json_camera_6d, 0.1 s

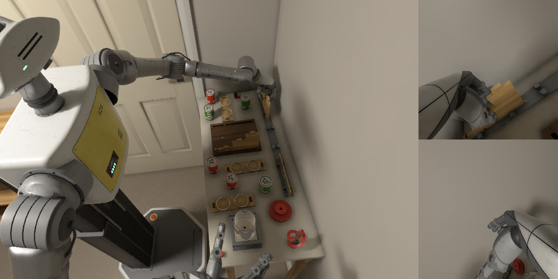R 79 239 598, 53 -72 45, 82 57 -5, 104, tips 9 -10 133, 25 112 135, 7 113 135, -11 113 131. L 298 -219 1365, 9 59 80, -99 10 3, 25, tips 15 -30 134, 25 -71 136, 6 -71 135, -11 -72 131. Base. Camera 1894, -11 -59 -80
{"right": {"position": [0.079, 0.239, 0.598], "rotation": [0.220, -0.399, -0.890, 0.818, 0.573, -0.055], "gripper": 0.104, "thumb": [0.009, -0.010, 0.133], "index": [0.025, 0.112, 0.135], "middle": [0.007, 0.113, 0.135], "ring": [-0.011, 0.113, 0.131]}, "left": {"position": [0.298, -0.219, 1.365], "rotation": [0.062, 0.799, -0.598, -0.994, 0.103, 0.035], "gripper": 0.025, "thumb": [0.015, -0.030, 0.134], "index": [0.025, -0.071, 0.136], "middle": [0.006, -0.071, 0.135], "ring": [-0.011, -0.072, 0.131]}, "base": [0.000, 0.000, 0.000]}

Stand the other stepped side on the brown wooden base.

{"right": {"position": [0.080, 0.239, 0.598], "rotation": [0.220, -0.397, -0.891, 0.818, 0.573, -0.054], "gripper": 0.104, "thumb": [0.009, -0.010, 0.133], "index": [0.025, 0.112, 0.135], "middle": [0.007, 0.113, 0.135], "ring": [-0.011, 0.113, 0.131]}, "left": {"position": [0.298, -0.217, 1.366], "rotation": [0.062, 0.799, -0.598, -0.994, 0.103, 0.035], "gripper": 0.025, "thumb": [0.015, -0.030, 0.134], "index": [0.025, -0.071, 0.135], "middle": [0.007, -0.072, 0.136], "ring": [-0.011, -0.072, 0.131]}, "base": [0.000, 0.000, 0.000]}
